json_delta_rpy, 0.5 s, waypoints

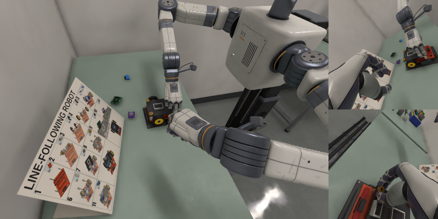R 438 49 86, 0 -1 -100, 9 100 -1, 11, tips 15 33 124, 24 58 125, 6 60 125, -10 42 56, -22 41 51. L 514 292 257, 13 -32 -94, -36 87 -34, 26, tips 15 -26 125, 24 -67 125, 7 -67 126, -10 -40 66, -21 -39 60. Base. Camera 646 549 657, -20 -65 -73, -97 25 4

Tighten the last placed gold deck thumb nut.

{"right": {"position": {"x": 1.5, "y": -0.5, "z": -0.1}, "rotation": {"roll": 0.2, "pitch": -0.1, "yaw": -39.0}, "grip": 0.00, "thumb": {"thumb_x": 1.6, "thumb_y": 15.8, "thumb_z": -5.1}, "index": {"index_x": -1.3, "index_y": -7.5, "index_z": -2.4}, "middle": {"middle_x": -0.3, "middle_y": -8.1, "middle_z": -3.3}, "ring": {"ring_x": -0.5, "ring_y": 1.1, "ring_z": -0.6}, "little": {"little_x": 0.4, "little_y": -0.4, "little_z": 0.2}}, "left": {"position": {"x": 0.8, "y": -1.3, "z": -0.6}, "rotation": {"roll": 0.3, "pitch": 0.0, "yaw": -0.5}, "thumb": {"thumb_x": -0.1, "thumb_y": -0.1, "thumb_z": 0.0}, "index": {"index_x": 0.0, "index_y": 0.1, "index_z": 0.0}, "middle": {"middle_x": 0.0, "middle_y": 0.2, "middle_z": -0.1}, "ring": {"ring_x": -0.1, "ring_y": 0.0, "ring_z": -0.6}, "little": {"little_x": 0.4, "little_y": -0.5, "little_z": -0.3}}, "base": {"forward": 0.0, "left": 0.3, "turn_left": 0.1}}
